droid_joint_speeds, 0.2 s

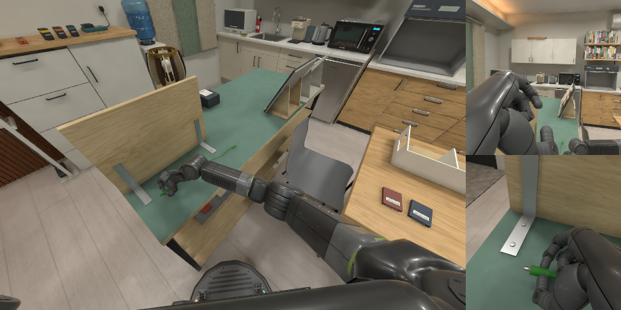R joints 50 -6 -69 64 58 -46 24, 421 242 21, -34 37 -86, 74 68 0, 1, tips 17 34 106, 20 56 108, 7 45 63, -10 43 56, -22 42 51. L joints 16 46 67 113 122 -100 22, 231 398 451, 24 -84 -48, -77 14 -62, 15, tips 17 -26 106, 17 -68 108, 6 -43 74, -10 -40 66, -22 -39 59. Torso joints 373. Base. Head -6 47. Camera 71 -4 605, 68 -7 -73, -10 -100 0

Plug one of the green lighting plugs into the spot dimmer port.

[0.18, -0.18, -0.67, -0.15, 0.08, 0.41, 0.45, 1.00, 0.000, 0.001, -0.001, 0.004, -0.004, 0.000, 0.000, 0.000, 0.000, 0.000, 0.000, 0.000, 0.000, 0.000, 0.000, 0.00, 0.01, -0.01, 0.01, 0.00, 0.01, 0.01, 0.84, 0.000, 0.000, 0.000, 0.000, 0.000, 0.000, 0.000, 0.000, 0.000, 0.000, 0.000, 0.000, 0.000, 0.000, 0.000, -0.002, 0.000, 0.000, 0.00, 0.00, 0.00]
